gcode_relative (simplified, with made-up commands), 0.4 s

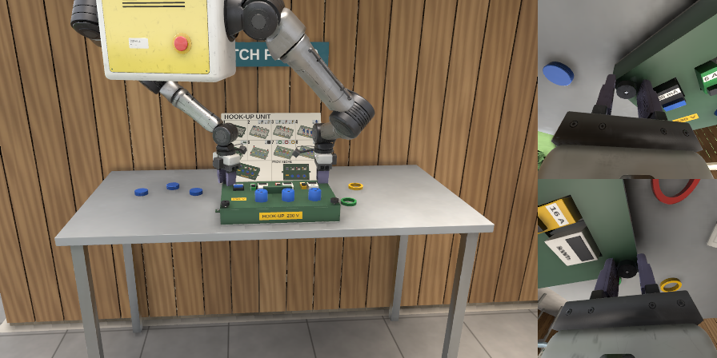R 440 -378 76, 0 0 -100, 98 20 0, 31. L 348 -36 77, 0 0 -100, -55 -83 0, 36. Base. Camera -1127 -470 614, 93 17 -33, 19 -98 0

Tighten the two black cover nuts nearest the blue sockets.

T1 G91 G1 X0.2 Y0.1 Z3.5 A0.0 B0.0 C0.0 S38.4
T2 G91 G1 X0.0 Y-0.1 Z2.6 A0.0 B0.0 C0.0 S38.0
